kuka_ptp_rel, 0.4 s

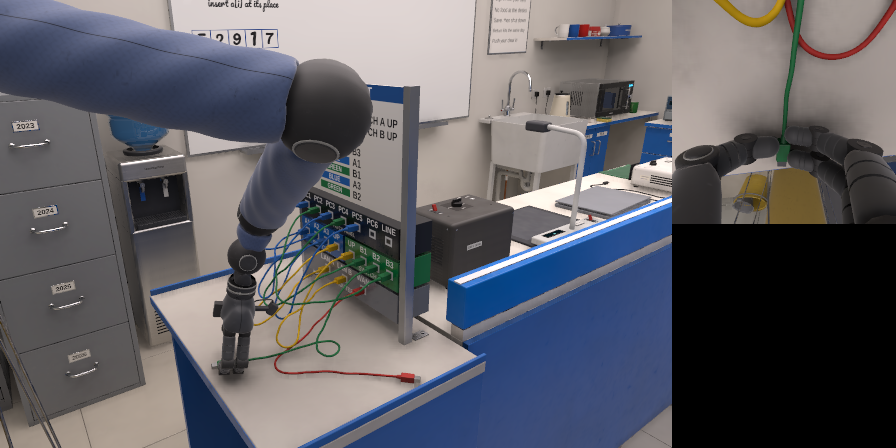R joints 77 37 -121 109 -53 -8 -93, 530 -157 806, -19 13 -97, -35 -94 -5, 7, tips 0 -17 158, 15 10 159, -15 15 160. Torso joints 906. Base. Camera 182 -1051 1464, 55 76 -34, 80 -59 -2

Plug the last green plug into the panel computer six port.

PTP_REL {A1 2.15, A2 1.17, A3 1.03, A4 2.64, A5 -1.99, A6 0.86, A7 2.03}
GRIP(0.0)
SET_thumb({thumb_x 0.0, thumb_y 3.6, thumb_z -1.4})
SET_index({index_x 0.0, index_y -3.0, index_z -0.8})
SET_middle({middle_x 0.0, middle_y -2.8, middle_z -1.1})
